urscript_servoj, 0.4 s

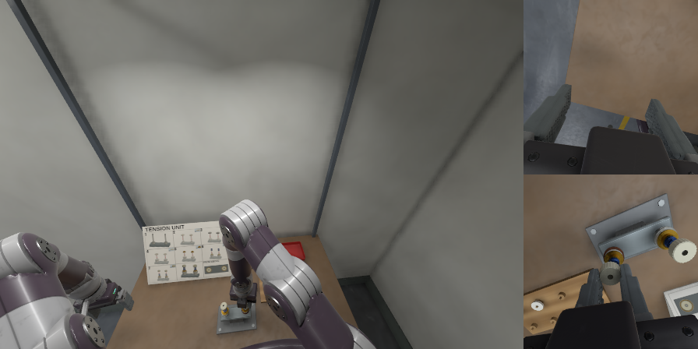R joints -32 59 -8 129 -46 0 -83, 326 -22 153, -1 -1 -100, 33 95 -1, 25. L joints 37 39 12 102 0 27 -37, 380 428 237, 0 0 -100, 0 -100 0, 94. Torso joints 889. Base. Camera 29 -18 964, 81 -19 -56, -23 -97 0
servoj([-0.5624, 1.0247, -0.1363, 2.2587, -0.7977, 0.0047, -1.4498]) # right
rq_move(188) # right
servoj([0.6429, 0.6806, 0.2143, 1.7796, 0.0000, 0.4678, -0.6433]) # left
rq_move(0) # left
set_torso([0.889])
set_base([0.000, 0.000, 0.0000])

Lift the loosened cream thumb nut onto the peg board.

servoj([-0.5645, 1.0546, -0.1938, 2.2871, -0.9589, 0.0052, -1.6466]) # right
rq_move(211) # right
set_base([0.000, 0.000, -0.0001])
